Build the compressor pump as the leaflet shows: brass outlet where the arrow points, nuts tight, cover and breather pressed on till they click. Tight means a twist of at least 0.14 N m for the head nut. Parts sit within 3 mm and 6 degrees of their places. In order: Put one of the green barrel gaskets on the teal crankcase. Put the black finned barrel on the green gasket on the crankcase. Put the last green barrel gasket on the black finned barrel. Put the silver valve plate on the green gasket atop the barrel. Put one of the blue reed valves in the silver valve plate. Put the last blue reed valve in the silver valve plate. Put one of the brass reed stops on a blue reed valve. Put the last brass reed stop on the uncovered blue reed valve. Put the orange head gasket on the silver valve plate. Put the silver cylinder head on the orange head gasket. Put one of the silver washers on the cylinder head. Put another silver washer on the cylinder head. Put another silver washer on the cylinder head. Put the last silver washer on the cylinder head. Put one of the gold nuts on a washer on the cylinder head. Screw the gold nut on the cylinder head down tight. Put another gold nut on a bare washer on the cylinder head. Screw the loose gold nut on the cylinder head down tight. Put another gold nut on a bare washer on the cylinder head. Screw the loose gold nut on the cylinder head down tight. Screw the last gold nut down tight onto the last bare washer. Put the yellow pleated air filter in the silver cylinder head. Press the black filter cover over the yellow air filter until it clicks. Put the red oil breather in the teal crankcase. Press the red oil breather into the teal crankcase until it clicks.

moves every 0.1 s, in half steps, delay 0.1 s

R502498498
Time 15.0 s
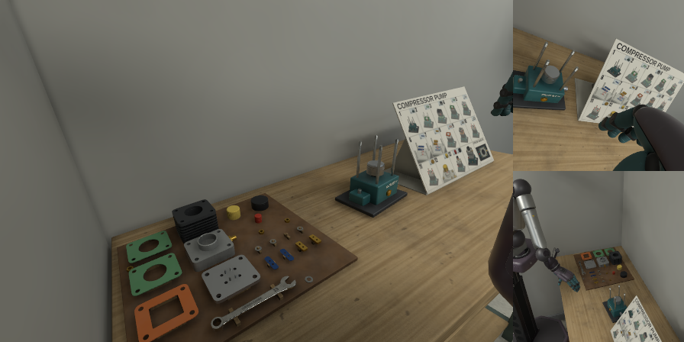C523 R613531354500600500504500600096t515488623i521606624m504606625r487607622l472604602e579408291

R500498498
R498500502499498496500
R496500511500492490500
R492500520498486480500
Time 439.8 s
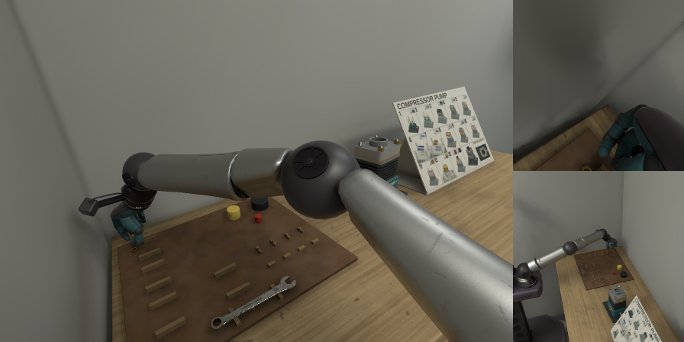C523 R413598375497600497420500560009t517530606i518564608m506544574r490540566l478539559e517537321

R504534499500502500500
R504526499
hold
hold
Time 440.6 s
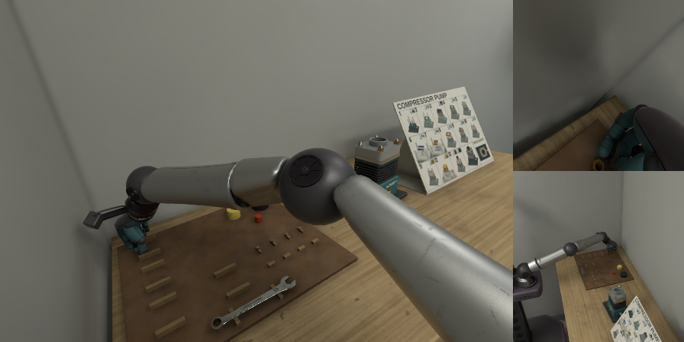C523 R414604375498600496420500561008t517531606i518564608m506544574r490540566l478539559e516539321

Rt500504500i500495500
Rt500503501
Ri500495500
Rt500502500i500495500
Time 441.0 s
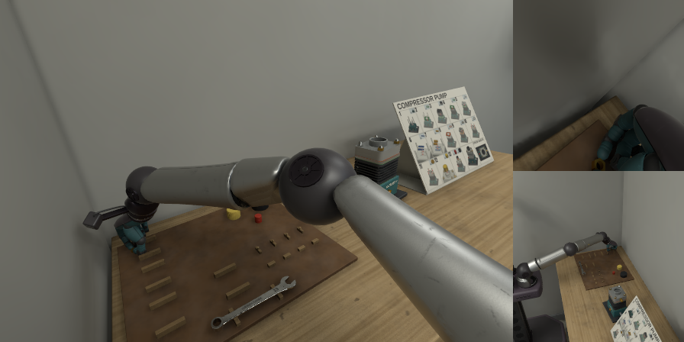C523 R413604375497600496420500560004t517533607i518560608m506544574r490540566l478539559e516539321

Rt500499499i500498499
R504500499t501502498i501497498m500500498r500500498l501500498
Rt501505497i501495497m500500497r500500497
Rm500500497r500500497l501500497
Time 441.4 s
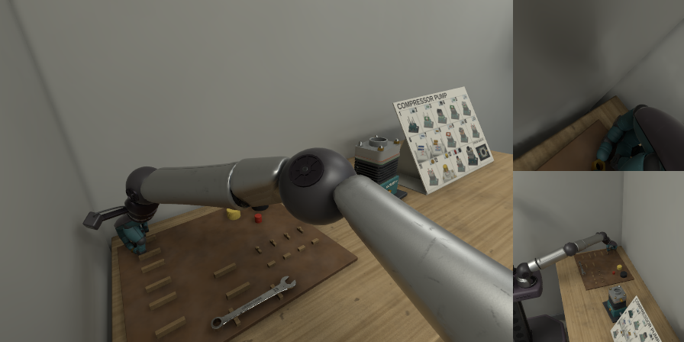C523 R413604375497600497420500561003t517534606i519558607m506544573r490540565l479539558e516539321

R504494499t501505498i501494498m500500497r500500497
R504490499m500500497r500500497l501500498
R502480500t501506498m500500497r500500497l500500498
R502472500m500500497r500500497l500500498
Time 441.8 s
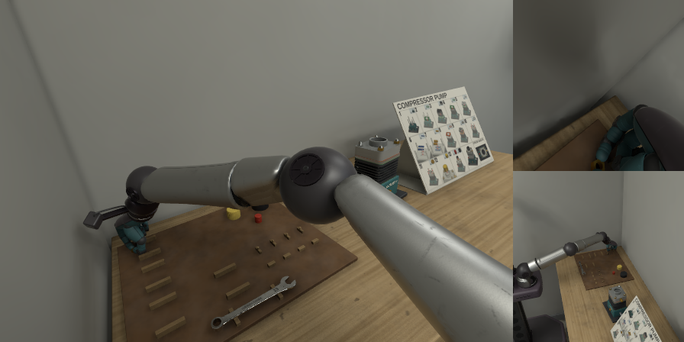C523 R414603375497600497420500561002t518534606i519558608m506544569r490540561l479539555e517538321

R502470498
Rt501507497i501494497m500500497r500501497l500501498
hold
Rm500500497l500501498
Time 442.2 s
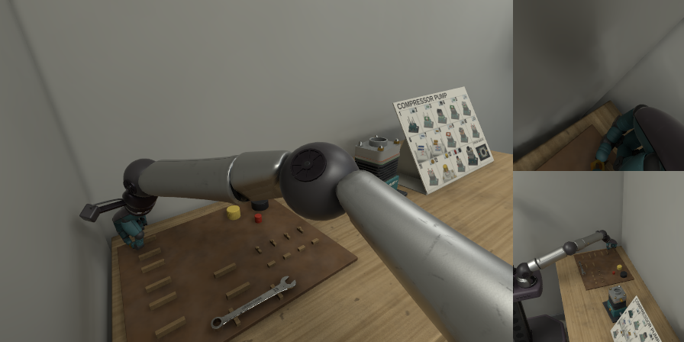C523 R414599374497600497420500561002t518534606i519558608m506544565r490540558l479540553e517537320

hold
Rm500501498r500501499l500501499
R511496502
R546486512500506500500
R588472526500512500500r499502499l500501500
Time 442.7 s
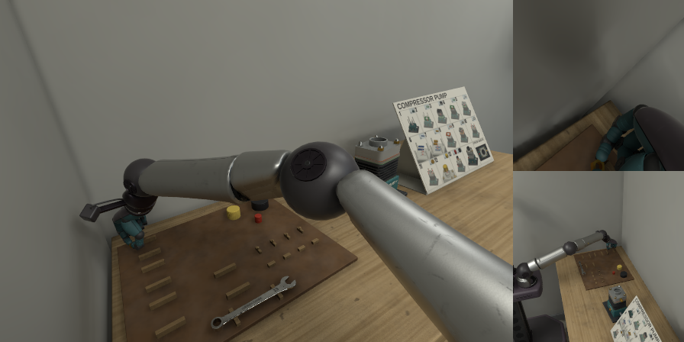C523 R415599375497600497421500561002t518534606i519558608m506545562r490541556l478541551e518535321

R621462537500518502500e601428523
R633460538500518500500
R633462538500518500500
R633462538500518500500
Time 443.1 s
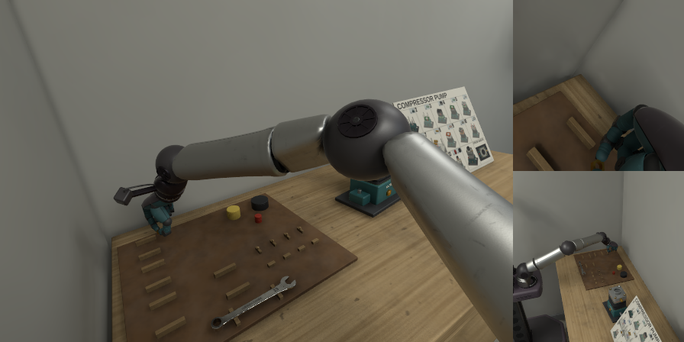C523 R433594380497600497427499568002t518534606i519558608m506545562r490543556l478542551e531525323

R633464538500518500500
R633462538498518500500e592452492
R631462539498518498500e588460491
R631462539498518498500e585464487
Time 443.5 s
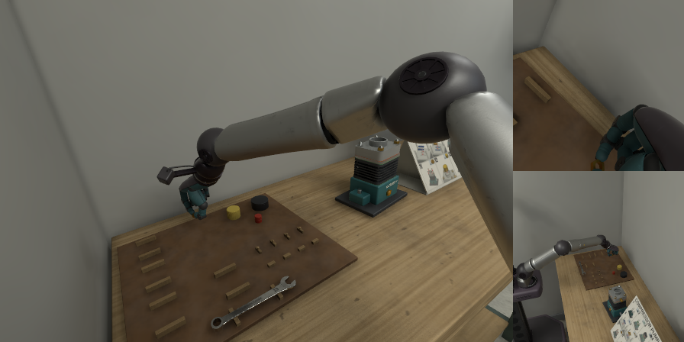C523 R455588387496600498434499575002t518534606i519558608m506545562r490543556l478542551e548514322

R631462539500518500500e582462480
R633462538500518500500e579466476
R631462539500518500500e574470475
R631462539500518500500e571476476
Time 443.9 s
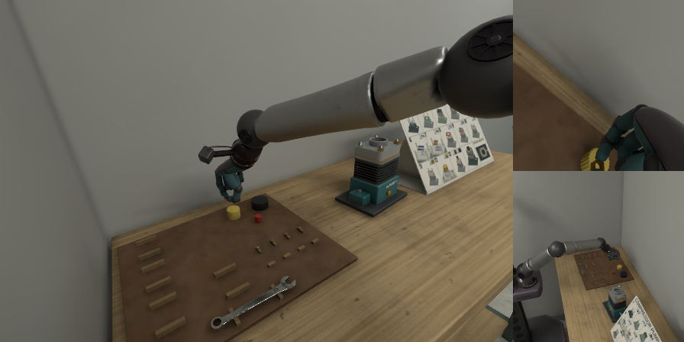C523 R478581393496600498443499582002t518534606i519558608m506545562r490543556l478542551e562508319

R631462539500518498500e569480477
R631462539500520500500e566484475
R631462537500518500500e562486476
R633464536500518500500e558490477
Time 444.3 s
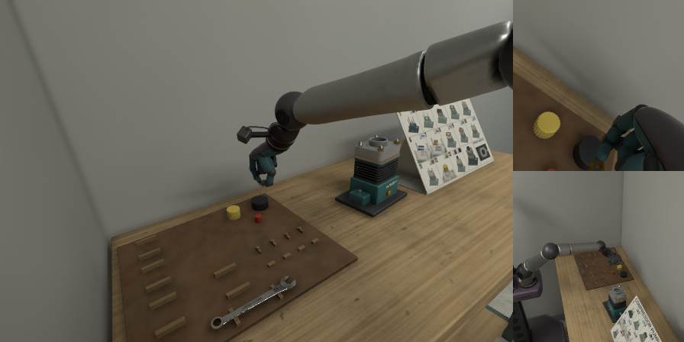C523 R503574401496600499453499589002t518534606i519558608m506545562r490543556l478542551e577503313

R631462537500518498500e554492478
R631460539500520498500
R631462537500520500500
R631462539500518500500
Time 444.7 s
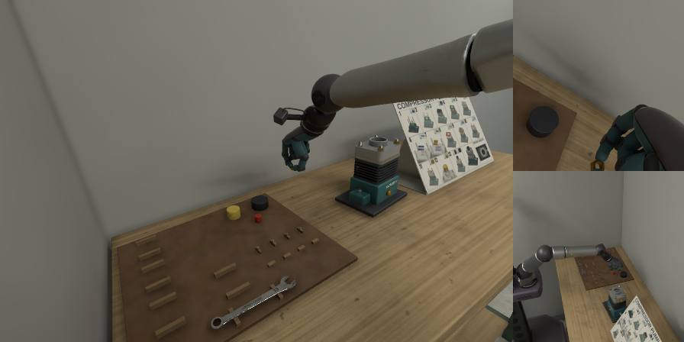C523 R522569406496600499462500593002t518534606i519558608m506545562r490543556l478542551e584502310

R631464537500518500500
R631462539500518500500e541510491
R631464537500518500500e540514495
R631462537500518500500e536518498
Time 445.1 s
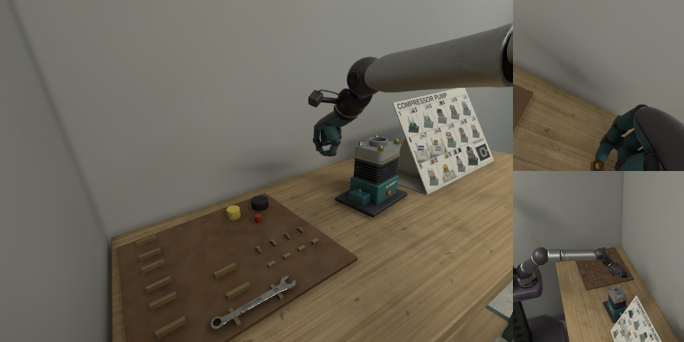C523 R547562414495600499474499596002t518534606i519558608m506545562r490543556l478542551e593503306

R629462537500518498500e529518502
R622464534500518498500
R587474524
R545486510500508500500
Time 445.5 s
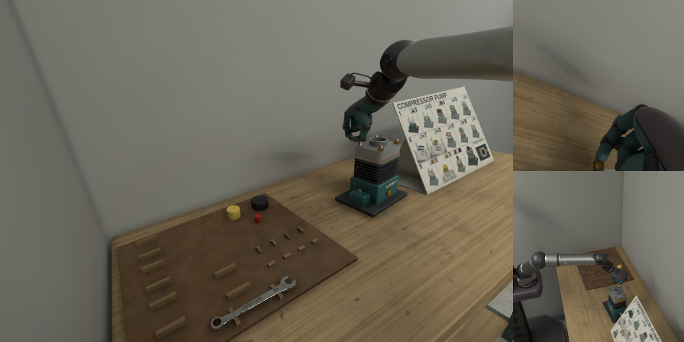C523 R566557419496600499483500598002t518534606i519558608m506545562r490543556l478542551e597505307

R513494501
hold
hold
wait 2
R497498497
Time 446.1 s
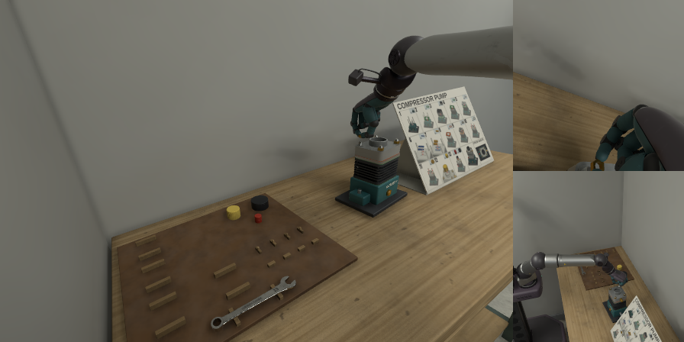C523 R570556420496600499485500599002t518534606i519558608m506545562r490543556l478542551e598506307

R495498497
hold
R497498497
hold
hold
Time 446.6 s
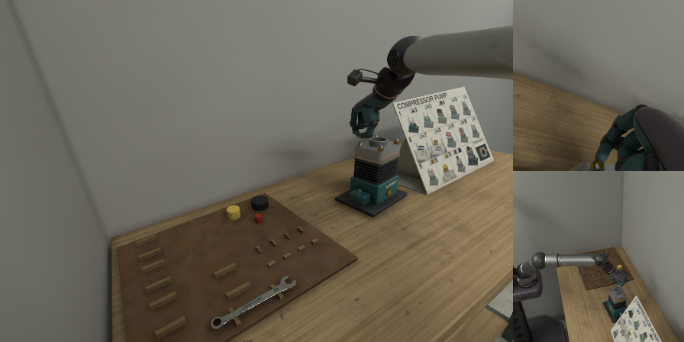C523 R569556420496600499485500599002t518534606i519558608m506545562r490543556l478542551e598505307

R501508496
R502516498
R502520498
R500516498
R500514498
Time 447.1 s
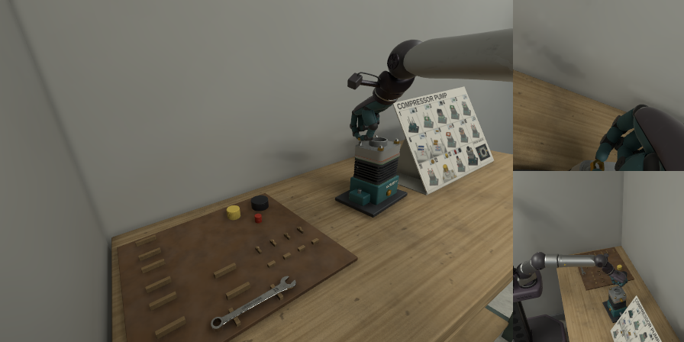C523 R569558420496600499485500599002t518534606i519558608m506545562r490543556l478542551e598506307

R499512496
hold
hold
hold
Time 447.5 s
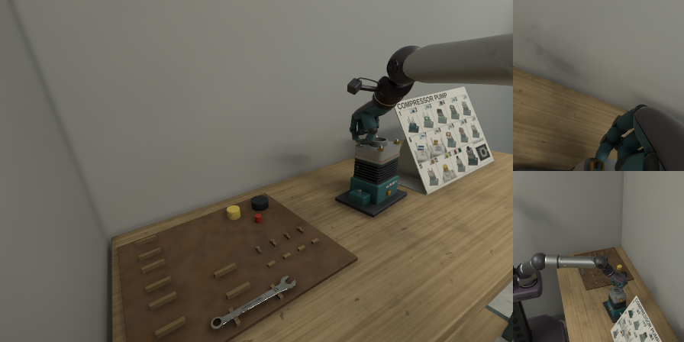C523 R569561420496600499485500599002t518534606i519558608m506545562r490543556l478542551e598506307

Rt501505498i501495498
Rt500502499i500498499
Rt500499500i500501500
Rt500496500i500503500
Ri500504500
hold
R499498496i499502500m500499503r500498502l500499502
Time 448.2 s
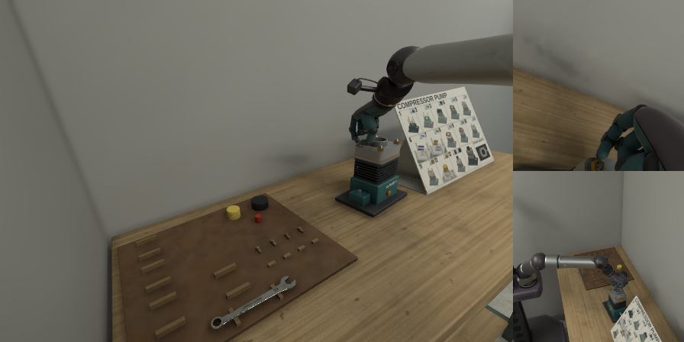C523 R569561420496600499485500599008t517531606i518562608m506545562r490543556l478542551e598506307

R492500483501500496500m500498507r500499504l500499503
R485504470502500491500m500499508r500497504l501498505
R494502475m500500506r500499505l501499503
R510502490i500499499m500500504r500500504
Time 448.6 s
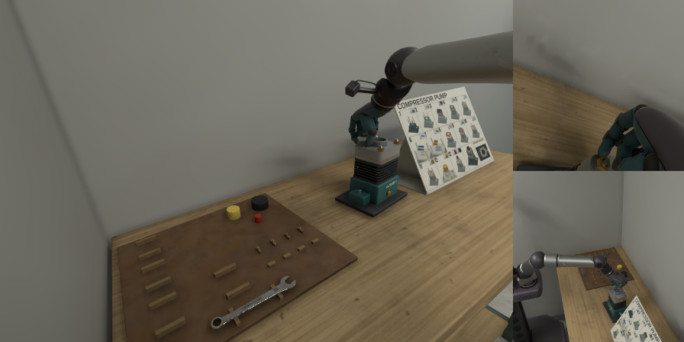C523 R568561418498600500485500599009t517530606i517565609m506543570r490540560l478540555e598504305

R529500500r500501503l500500502
R535500502500500498500i500497498r500500502
R529498520t500501500
R512498536i501494498l501500501
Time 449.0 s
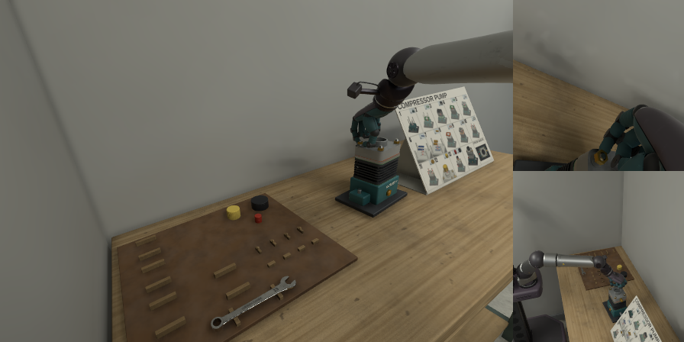C523 R571561418500600500484500599010t518530606i517567609m506543573r490541564l478540557e598503304

R487498534r500500501
R472500514i500499500m500500501
R469498497i500501501r500500501l500499501e491500506
R465496491
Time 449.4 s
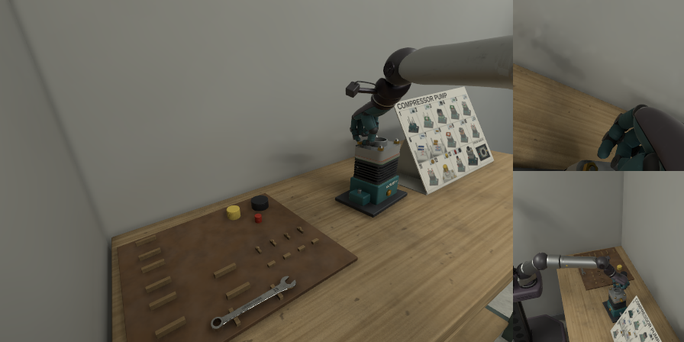C523 R570561422500600500485500599008t515530607i518562607m506543573r490540565l479540558e596507309

R472498475
R485498460t504502499
R507498466t503502498
R524498480t501500500
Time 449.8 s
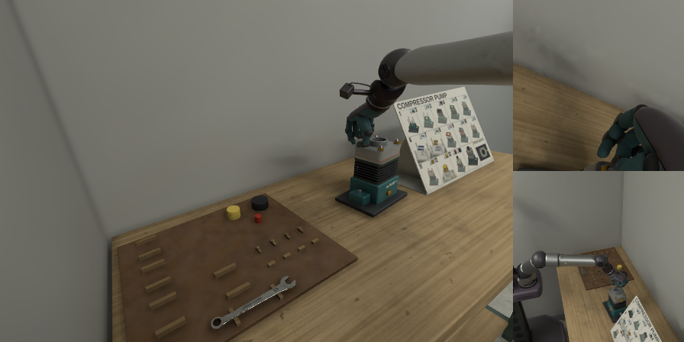C523 R567562418500600500484500599007t518531607i518563608m506543574r490540565l478539559e596505307

R532496495
R535498502t499500500
R529498520t499500500
R514500536i500496498
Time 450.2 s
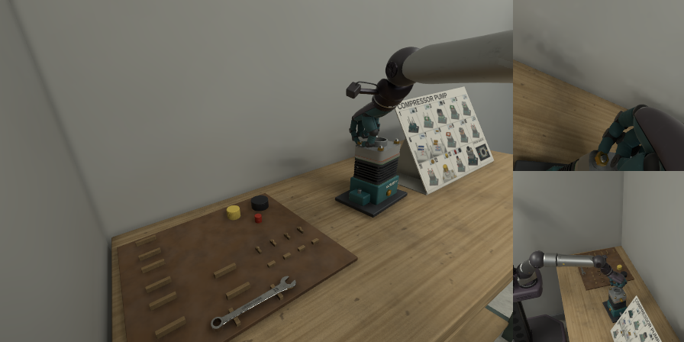C523 R570561418500600500484500599009t518531606i518567609m506543574r490540565l478539559e598504305

R488500531i500496498
R474500514i500499500m500500501
R469498499
R465498491
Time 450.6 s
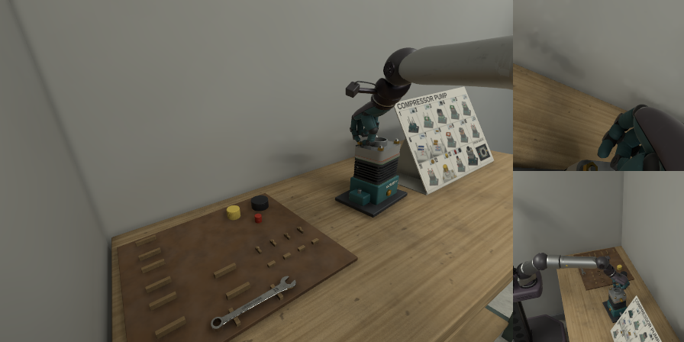C523 R571561422500600500485500599008t515529607i518563608m506543574r490540565l478539559e597507309

R472498475t503502499
R485498458
R506498464t503503498e518482469
R524496480t501501500r500500501
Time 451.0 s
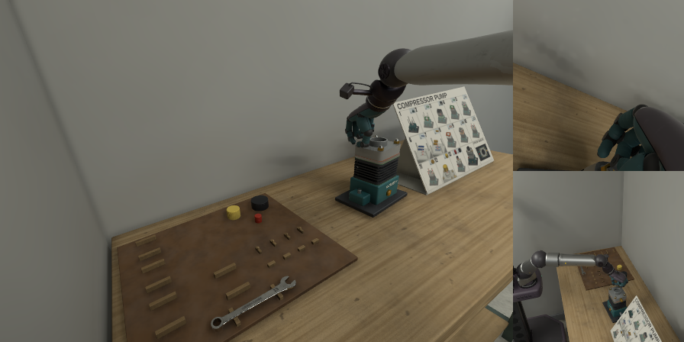C523 R567562418500600500484500599007t518531606i518563608m506543574r490540565l478539559e596504307

R532498497t500499500
R535498502t499499500
R529500520
R516500535i500496498
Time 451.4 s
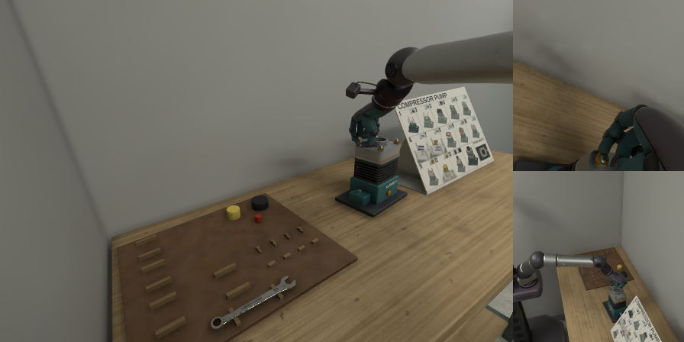C523 R570561418500600500484500599009t518531606i518567609m506543574r490540566l478539559e598504305

R490500531i500496498
R474500514i500499499
R467498499
R463496492t501501500i500501500
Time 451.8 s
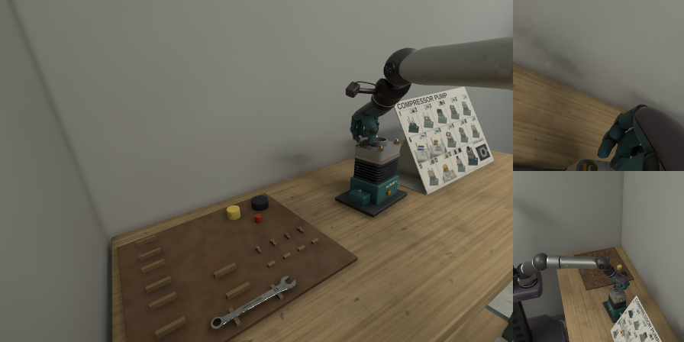C523 R571562422500600500485500599008t516530606i518562607m506543574r490540566l478539559e597507309

R472498475t503501500
R485496458t504502499
R509498465t503503498
R524496480t501501499
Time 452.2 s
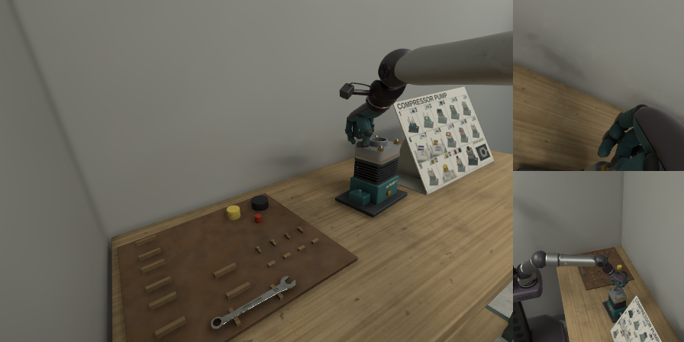C523 R567562418500600500484500599008t518531607i518563607m506543574r490540566l478539559e596504307

R532498497t499500500
R537500502
R533500519i499497500
R514500536i500495499
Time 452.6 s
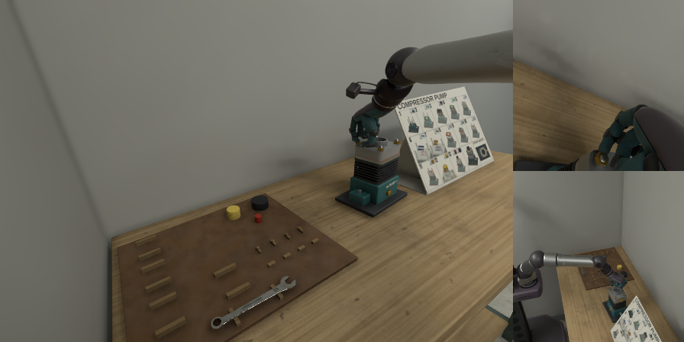C523 R572561418500600500484500599008t517531606i517566608m506543574r490540566l478539559e598504305

R489500533i500495499
R472500514i500499500e490512519
R469498499i500501500
R465496491
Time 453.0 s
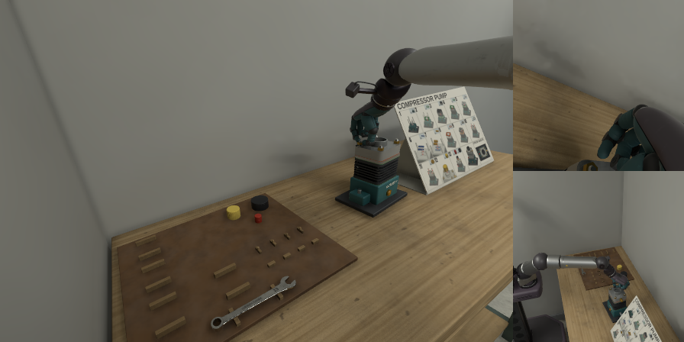C523 R571562422500600500485500599008t515530607i518562608m506543574r490540566l478539559e597507309

R472498475t503501499
R483498459t505502499
R506498464
R524498480t501501500
